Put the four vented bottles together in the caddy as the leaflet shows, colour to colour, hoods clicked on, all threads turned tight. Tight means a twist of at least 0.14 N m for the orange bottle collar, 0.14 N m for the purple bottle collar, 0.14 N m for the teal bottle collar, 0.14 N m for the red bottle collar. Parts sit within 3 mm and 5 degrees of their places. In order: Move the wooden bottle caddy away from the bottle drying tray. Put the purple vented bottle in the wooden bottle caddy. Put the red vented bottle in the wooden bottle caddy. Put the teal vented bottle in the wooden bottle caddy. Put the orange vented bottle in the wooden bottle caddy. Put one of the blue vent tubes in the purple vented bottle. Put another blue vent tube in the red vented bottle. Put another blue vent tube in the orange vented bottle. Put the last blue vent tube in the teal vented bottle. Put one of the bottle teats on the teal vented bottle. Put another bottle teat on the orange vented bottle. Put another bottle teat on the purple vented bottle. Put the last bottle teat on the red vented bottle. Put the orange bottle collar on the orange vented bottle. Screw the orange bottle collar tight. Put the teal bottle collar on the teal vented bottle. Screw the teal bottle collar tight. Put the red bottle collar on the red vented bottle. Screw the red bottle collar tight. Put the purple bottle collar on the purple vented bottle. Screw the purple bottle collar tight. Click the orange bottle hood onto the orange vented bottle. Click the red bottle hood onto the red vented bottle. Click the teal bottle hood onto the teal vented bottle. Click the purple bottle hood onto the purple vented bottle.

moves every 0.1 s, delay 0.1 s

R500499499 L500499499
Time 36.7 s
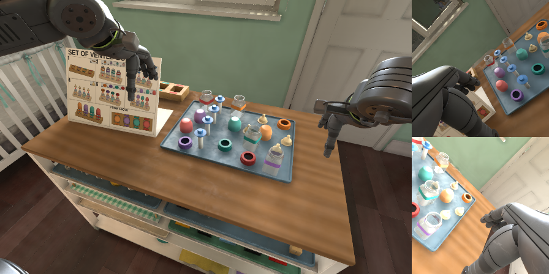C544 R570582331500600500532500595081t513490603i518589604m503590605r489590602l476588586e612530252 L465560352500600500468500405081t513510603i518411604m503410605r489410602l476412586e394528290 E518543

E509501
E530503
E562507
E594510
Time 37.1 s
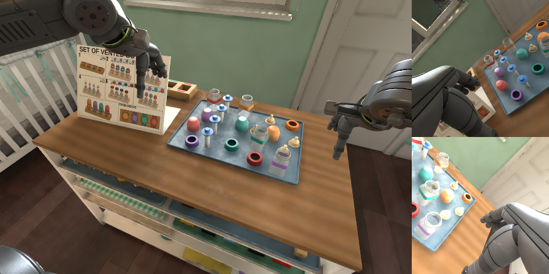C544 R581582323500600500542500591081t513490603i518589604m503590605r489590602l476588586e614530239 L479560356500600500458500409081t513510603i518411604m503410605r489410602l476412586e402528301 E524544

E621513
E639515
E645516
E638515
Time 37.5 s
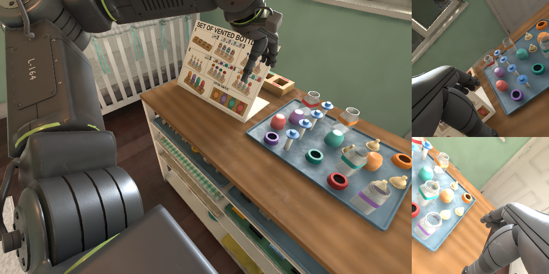C548 R620581265500600500584500554081t513490603i518589604m503590605r489590602l476588586e604528177 L551558347500600500416500446081t513510603i518411604m503410605r489410602l476412586e457527342 E557547

E619513
E591510
E555506
R499500499
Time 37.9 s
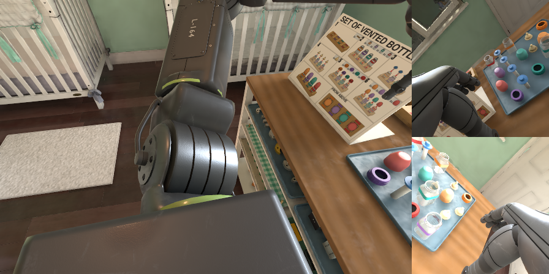C550 R625579211500600500599500513081t513490603i518589604m503590605r489590602l476588586e572527137 L598557314500600500401500487081t513510603i518411604m503410605r489410602l476412586e511526350 E582550

hold
hold
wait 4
Lr500501500
Li501500500r500515501l500505502
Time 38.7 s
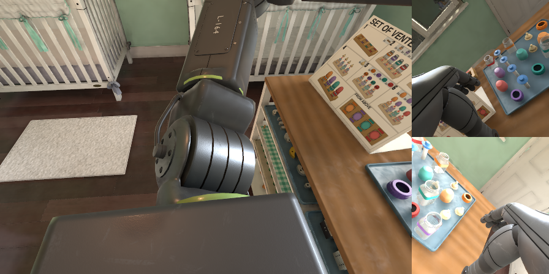C551 R624579207500600500600500510081t513490603i518589604m503590605r489590602l476588586e569527135 L601557311500600500400500490081t513510603i518411604m503410605r489410602l476412586e515526350 E584550

Li502500500m501500500r500540492l503528506
Lm502500500r502553468l506550491
Lr502539454l506548467
Ll502527462
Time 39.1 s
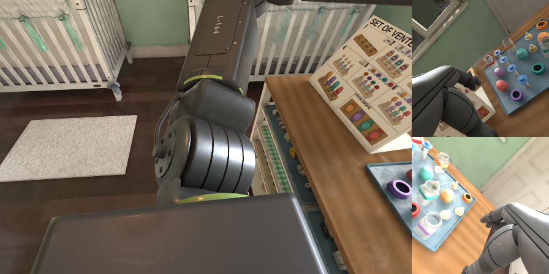C551 R624579207500600500600500510081t513490603i518589604m503590605r489590602l476588586e569527135 L601557311500600500400500490081t513510603i520411604m505410605r491465574l481462578e515526350 E584550

Ll501505473
Ll500499492
R499499499 Ll501500498
R499495499e500496500 L499495499r500499499l501500498e501495500
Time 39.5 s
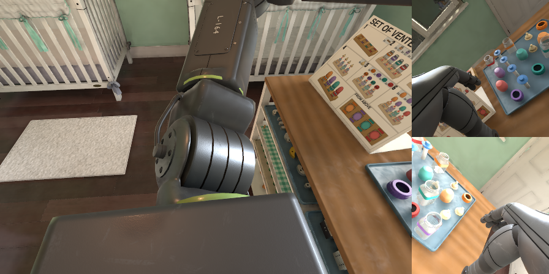C551 R624579207500600500600500510081t513490603i518589604m503590605r489590602l476588586e569527135 L601557311500600500400500490081t513511603i520411604m505410605r491467557l482468552e515526350 E584550

R499487499e500488500 L499487499l501500498e501487500
R499478499e500479501 L499478499e501478499
R499471499e500475501 L498471499e501474499
R499469499e500474501 L498469499e501473499
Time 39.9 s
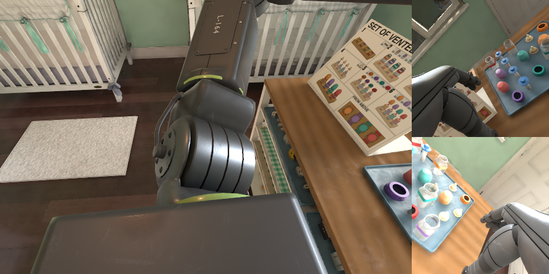C551 R624579206500600500600500510081t513490603i518589604m503590605r489590602l476588586e569527135 L601557311500600500400500490081t513511603i520411604m505410605r491466556l482468551e515525350 E584550

R499472500e501475501 L499472499e501474499
R499480500e502477501 L499479499e501476500
hold
R499496499
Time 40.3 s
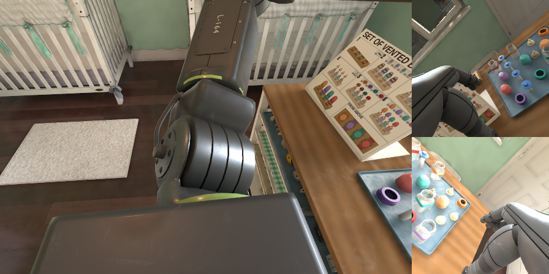C551 R624579207500600500600500510081t513490603i518589604m503590605r489590602l476588586e569527135 L601557311500600500400500490081t513511603i520411604m505410605r491466556l482468551e515525350 E584550

hold
hold
R497503503504500502500 L499497499t500498500i500504501m500502500
R496508506508501504500 Lt500493501i500510501m500507500
R495512508511501506500 L499497499t500488501i500514501m500512500
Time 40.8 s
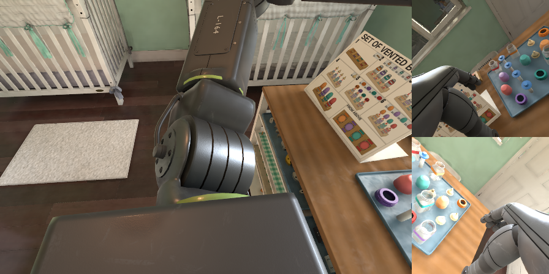C551 R624580207499600502600501510081t513490603i518589604m503590605r489590602l476588586e569528135 L601557311500600500400500490081t513509604i520413605m505412605r491466556l482468551e515525350 E584550

R496513508513501507500 Lt500485501i500512500m500512500
R497514506514502507500 Lt500488500i500504500m500512500
R498515503516504508500 Lt500495500i500504500m500505500
R499517499518506509500 Lt500497500i500503500m500505500
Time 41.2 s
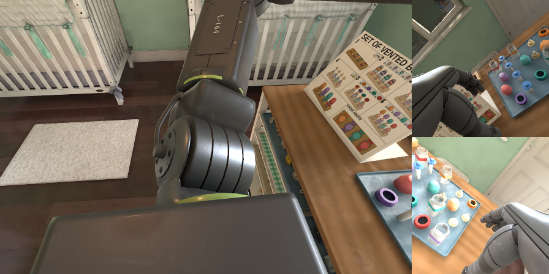C551 R623585210491598517599508508081t513490603i518589604m503590605r489590602l476588586e569533132 L601557311500600500400500490055t513494605i520426605m505426605r491466556l482468551e515525350 E584550

R501520494519508511500 Lt500493500m500502500r500500499l500499499
R504524486521511512500 Lt500498500r501500500
R508529477522514513500 Lt500495500i500503500m500503500
R511536463523518514500 Lt500502500i500501500m500501500
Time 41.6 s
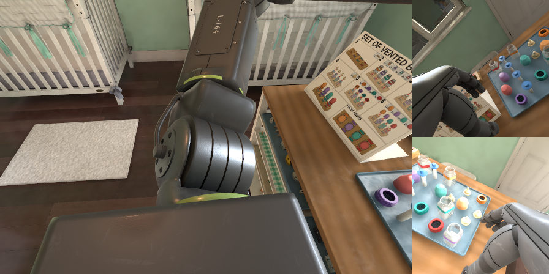C551 R623592209482590540598519501081t513490603i518589604m503590605r489590602l476588586e567541126 L601557311500600500400500490048t513490605i520429605m505429605r492466555l482467550e515525350 E584550

R513543450523523514500
R513552437521527515500e472529470 Lr499500500
R511560428519530515500
R506567422517531515500
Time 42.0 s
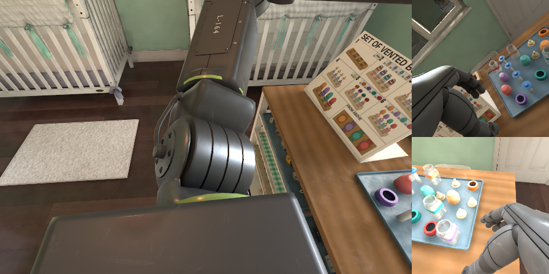C551 R628606193482573566591537483081t513490603i518589604m503590605r489590602l476588586e558552116 L601557311500600500400500490048t513491605i520430605m505430605r492466556l482467550e515525350 E584550

R500573418514532514500
R492580416512532514500
R484585417510533515500
R473591421509533515500
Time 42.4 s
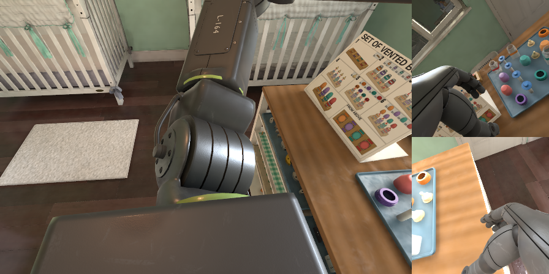C551 R628631167498558582573557461081t513490603i518589604m503590605r489590602l476588586e549562110 L601556311500600500400500490048t513491605i520430605m505430605r491466555l482467550e515525350 E584550

R464595427508533515500
R453598436507532515500
R445600445506530515500
R436599458506528515500
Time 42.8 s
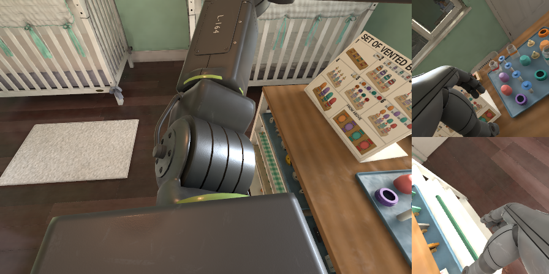C551 R617662143520550584543573447081t513490603i518589604m503590605r489590602l476588586e542575109 L601556311500600500400500490048t513491605i520430605m505430605r491466555l482467550e515525350 E584550

R430597471505527515500
R425593486505525515500
R423588498504522515500
R423581510504519515500
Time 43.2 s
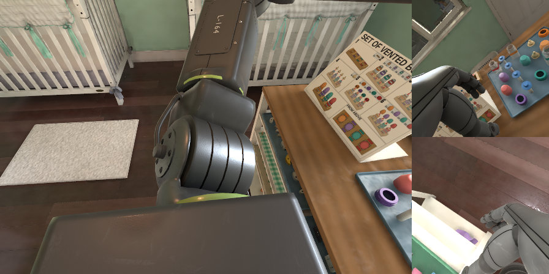C551 R595695134536549579513581443081t513490603i518589604m503590605r489590602l476588586e533594114 L601556311500600500400500490048t513491605i520430605m505430605r491466555l482467550e515525350 E584550

R425573520504517514500
R429564528503514514500
R434556533503512513500
R441547536503509511500
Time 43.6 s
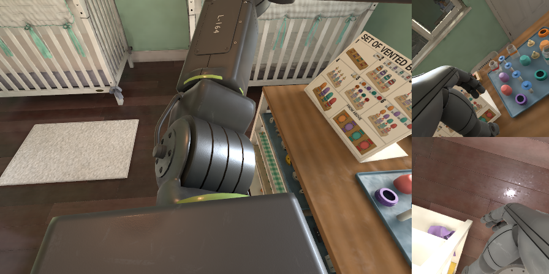C551 R571719140542552574489584447081t513490603i518589604m503590605r489590602l476588586e524609124 L601556311500600500400500490048t513491605i520430605m505430605r491466555l482467550e515525350 E584550

R447541537503508510500
R454533537502506509500
R459528536502505508500
R465523534502504507500
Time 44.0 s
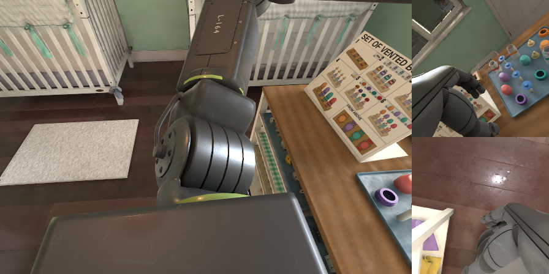C551 R553732152543554572475584452081t513490603i518589604m503590605r489590602l476588586e519618134 L601556311500600500400500490048t513491605i520430605m505430605r491466555l482467550e516525350 E584550

R470519532502503506500
R474516529501502505500
R476513526501501504500
R479511524501501504500
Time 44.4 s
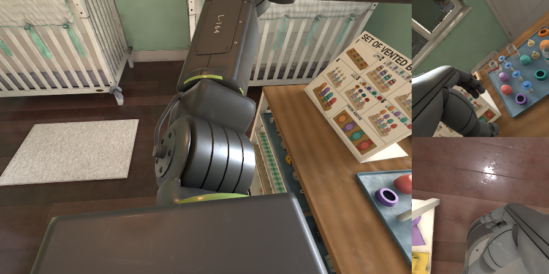C551 R543739163542555572468583455081t513490603i518589604m503590605r489590602l476588586e516623142 L601557311500600500400500490048t513491605i520430605m505430605r491466555l482467550e516525350 E584550

R482509522501501504500
R487506516
hold
hold
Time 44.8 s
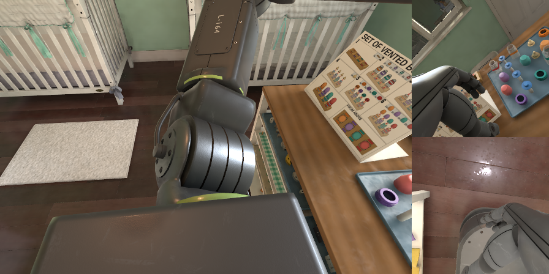C551 R538742170540556572464582456081t513490603i518589604m503590605r489590602l476588586e515625146 L601557311500600500400500490048t513491605i520430605m505430605r491466555l482467550e516525350 E584550

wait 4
L498499500
L498498499
hold
hold
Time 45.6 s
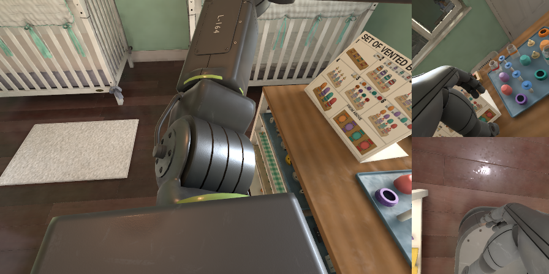C551 R538742170540556572464582456081t513490603i518589604m503590605r489590602l476588586e515625146 L601556311500600500400500490048t513491605i520430605m505430605r491466555l482467550e516525350 E584550

hold
hold
B499502499
B498505497
B497508496
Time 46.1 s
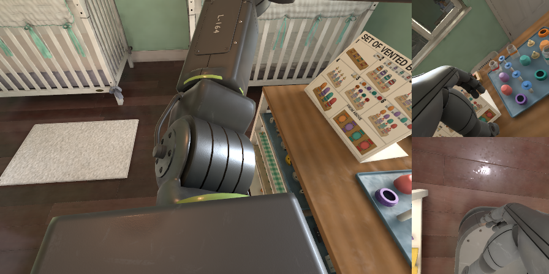C551 R537742170540556572464582456081t513490603i518589604m503590605r489590602l476588586e514625147 L601556311500600500400500490048t513491605i520430605m505430605r491466555l482467550e515525350 E584550

B495512494
B494516492
B492520490
B491523488
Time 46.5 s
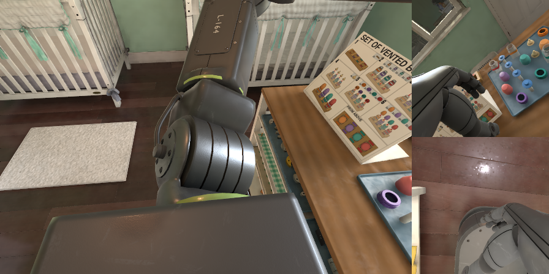C551 R538742170540556572464582456081t513490603i518589604m503590605r489590602l476588586e514625147 L601556311500600500400500490048t513491605i520430605m505430605r491466555l482467550e515525351 E584550

B490526487
R500500500 B489529485
B487532483
B486536482
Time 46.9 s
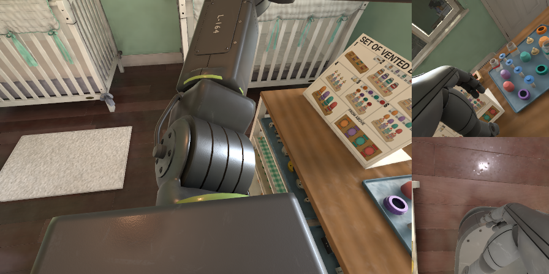C551 R538742170540556572464582456081t513490603i518589604m503590605r489590602l476588586e513625148 L601556311500600500400500490048t513491605i520430605m505430605r491466555l482467550e515525351 E584550

B485539481
B484542479
L499500501 B483545477
B482548475
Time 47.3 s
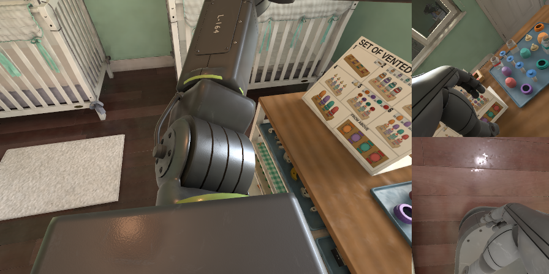C551 R538742170540556572464582456081t513490603i518589604m503590605r489590602l476588586e513625149 L601556311500600500400500490048t513491605i520430605m505430605r491466555l482467550e515525352 E584550

B481550474
B481552473
B480555472
B479557471
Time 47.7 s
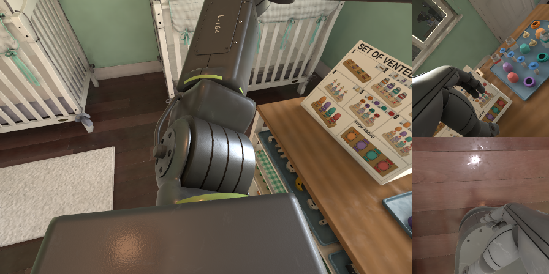C551 R538742170540556572464582456081t513490603i518589604m503590605r489590602l476588586e513625149 L601556311500600500400500490048t513491605i520430605m505430605r491466555l482467550e516525353 E584550

B478559470
B477561469
B476563468
B476565468
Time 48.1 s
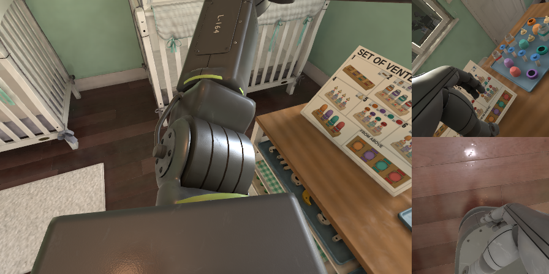C551 R538742170540556572464582456081t513490603i518589604m503590605r489590602l476588586e512625149 L601556311500600500400500490048t513491605i520430605m505430605r491466555l482467550e515525353 E584550

B476566467
B475567466
B475568465
B475569465
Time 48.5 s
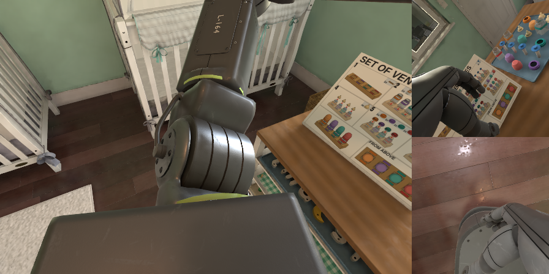C551 R538742170540556572464582456081t513490603i518589604m503590605r489590602l476588586e512625150 L601556311500600500400500490048t513491605i520430605m505430605r491466555l482467550e515525353 E584550

B474570464
B474571464
B474571464
B474571464
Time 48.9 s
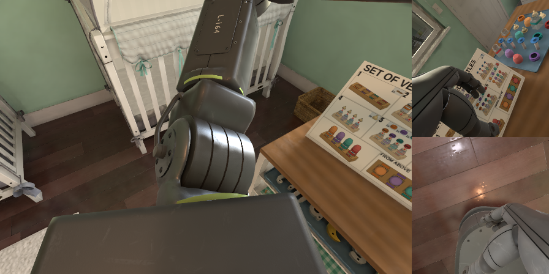C551 R538742170540556572464582456081t513490603i518589604m503590605r489590602l476588586e512625150 L601556311500600500400500490048t513491605i520430605m505430605r491466555l482467550e516525353 E584550

B474570464
B475570465
B475570465
B474570465
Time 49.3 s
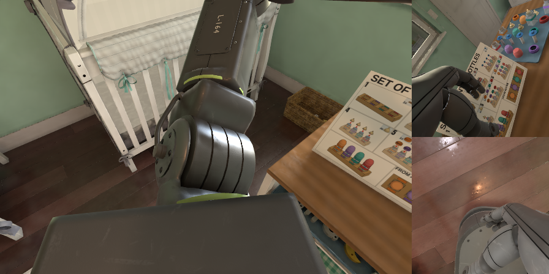C551 R538742170540556572464582456081t513490603i518589604m503590605r489590602l476588586e512625150 L601556311500600500400500490048t513491605i520430605m505430605r491466555l482467550e516525353 E584550

B474569465
B475568465
B476566466
B476565467
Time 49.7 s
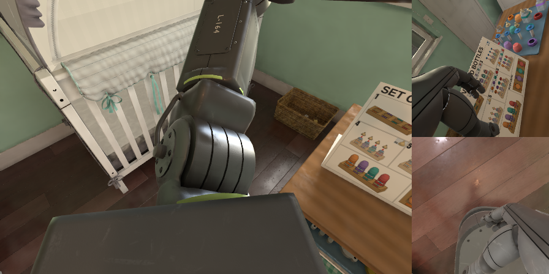C551 R538742170540556572464582456081t513490603i518589604m503590605r489590602l476588586e513625149 L601556311500600500400500490048t513491605i520430605m505430605r491466555l482467550e516525352 E584550

B477564468
B477562468
B478560469
B478558470
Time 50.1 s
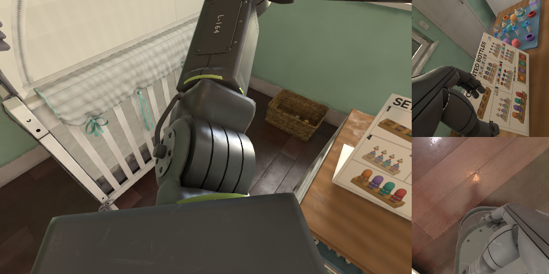C551 R538742170540556572464582456081t513490603i518589604m503590605r489590602l476588586e513625149 L601556310500600500400500490048t513491605i520430605m505430605r491466555l482467550e516525352 E584550

B479556472
B480554473
B481552474
B481549475
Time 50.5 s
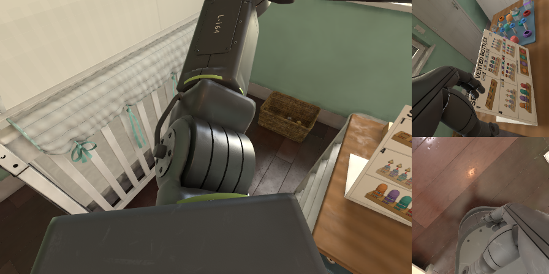C551 R538742170540556572464582456081t513490603i518589604m503590605r489590602l476588586e513625148 L601556310500600500400500490048t513491605i520430605m505430605r491466555l482467550e516525352 E584550

B482546476
B484543478
R499500499501500500500 B485540480
B486537481
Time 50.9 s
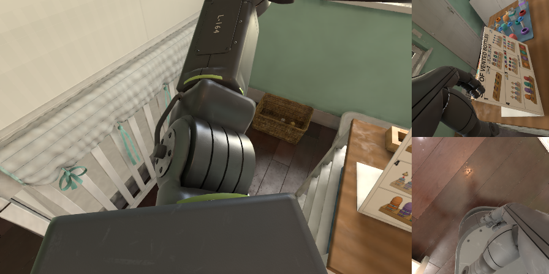C551 R538742170540556572464582456081t513490603i518589604m503590605r489590602l476588586e514625148 L601556310500600500400500490048t513491605i520430605m505430605r491466555l482467550e516525351 E584550

B487534482
R500500500 B488531484
B489528486
B490524488
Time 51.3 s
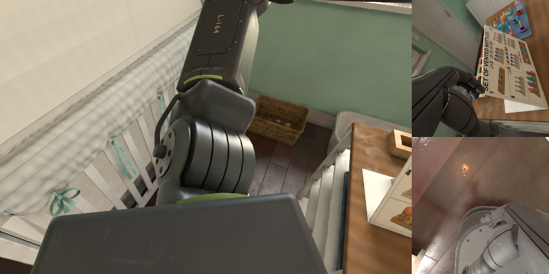C551 R538742170540556573464583457081t513490603i518589604m503590605r489590602l476588586e514625147 L601556310500600500400500490048t513491605i520430605m505430605r491466555l482467550e516525351 E584550

B492521489
B493518491
B495514493
B496510495
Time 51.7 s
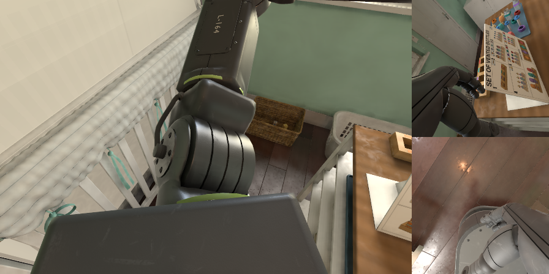C551 R538742170540556573464583457081t513490603i518589604m503590605r489590602l476588586e515625147 L601556310500600500400500490048t513491605i520430605m505430605r491466555l482467550e516525350 E584550

B497507497
B499503498
B501504497
B505511494
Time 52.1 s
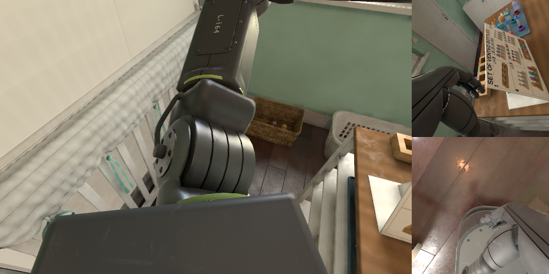C551 R538742170540556573464583457081t513490603i518589604m503590605r489590602l476588586e515625146 L601556310500600500400500490048t513491605i520430605m505430605r491466555l482467550e516525350 E584550

B510521488
B515530483
B519539478
B522547474
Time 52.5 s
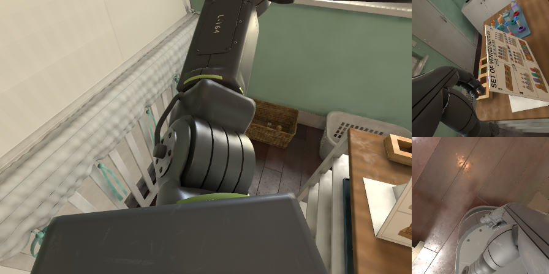C551 R538742171540555573464583457081t513490603i518589604m503590605r489590602l476588586e516625150 L601556311500600500400500490048t513491605i520430605m505430605r491466555l482467550e518525353 E584550

B525552470
B527556467
B529558466
B529559466
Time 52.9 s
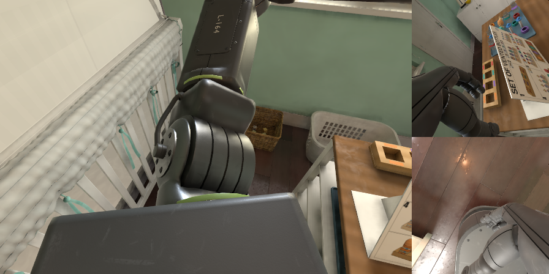C551 R538742170540556573464583457081t513490603i518589604m503590605r489590602l476588586e515625150 L601556311500600500400500490048t513491605i520430605m505430605r491466555l482467550e519525353 E584550

B528558467
B527556468
B525551471
B522545475
